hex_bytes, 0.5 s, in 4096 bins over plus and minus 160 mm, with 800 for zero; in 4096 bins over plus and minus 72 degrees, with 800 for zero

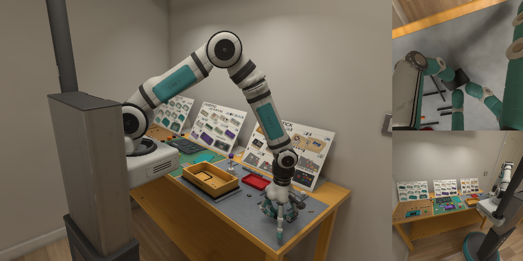R 310 581 738, 2 100 4, -85 0 53, 23, tips 0 -20 133, 106 -35 135, 11 16 133, -11 16 133, -102 -33 138. Base. Camera 1465, 0 31 95, 100 -1 0

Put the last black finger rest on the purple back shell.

7D189C751800800800F2F8008008008008008008008008007F87F4806800800800800800800
